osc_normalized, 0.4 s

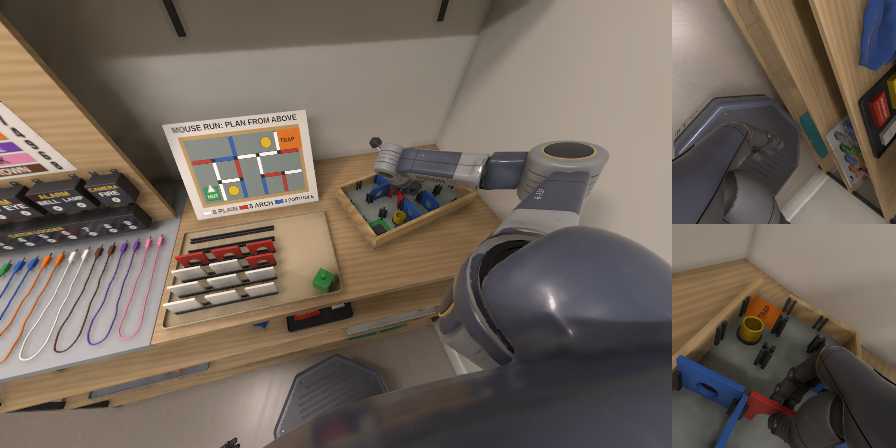R 514 -456 927, 20 0 -98, 2 -100 1, 4, tips 15 37 124, 24 55 126, 7 55 126, -10 40 64, -22 39 58. L 99 251 686, 6 -99 -14, -40 -15 90, 96, tips 15 12 123, 21 -106 124, 4 -106 125, -13 -107 122, -28 -104 102. Base. Head -25 52. Camera 99 -32 1466, 55 -26 -79, -42 -91 0

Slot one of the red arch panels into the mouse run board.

[0.000, 0.000, 0.000, 0.000, 0.000, 0.000, 0.74, -0.001, -0.043, 0.006, 0.000, 0.043, 0.004, 0.001, 0.040, 0.004, 0.000, 0.000, 0.000, -0.002, 0.000, -0.006, 0.000, 0.000, 0.000, 0.000, 0.000, 0.000, -1.00, 0.000, 0.000, 0.000, 0.000, 0.000, 0.000, 0.000, 0.000, 0.000, 0.000, 0.000, 0.000, 0.000, 0.000, 0.000, 0.000, 0.000, 0.000, 0.000, 0.000]
